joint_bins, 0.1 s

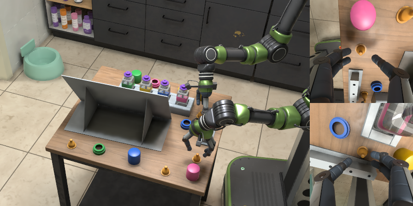R joints -28 8 96 38 -90 112, 448 53 64, 0 0 -100, 19 -98 0, 42, tips 0 -30 145, 12 29 146, -12 29 146. L joints 17 -8 114 19 -71 150, 461 302 65, 0 -1 -100, 98 -21 0, 47, tips 0 32 146, 12 -31 147, -12 -32 147. Torso joints 665. Base. Camera 578 1404 1299, 4 -74 -68, -99 -10 4

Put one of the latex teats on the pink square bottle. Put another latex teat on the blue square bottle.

128 128 128 128 128 128 85 128 128 128 128 128 128 128 128 128 128 128 128 128 128 128 95 128 128 128 128 128 128 128 128 128 128 128 128 128
